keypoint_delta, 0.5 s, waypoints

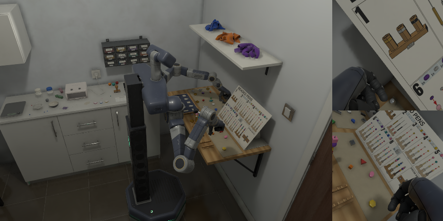R 295 995 1197, 0 100 0, 70 0 72, 13, tips 17 27 106, 18 66 108, 6 43 74, -10 40 66, -21 39 59. L 478 1102 1716, 1 98 -21, -100 0 -2, 11, tips 17 -29 106, 17 -65 108, 6 -43 74, -10 -40 66, -22 -39 60. Base. Camera 2062, 0 57 82, 100 0 0

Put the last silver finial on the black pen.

R500500500i500500500m500500500r500500500l500500500 L549569529501499491509499497t500500501i500500500m500500500r500500500l500500499
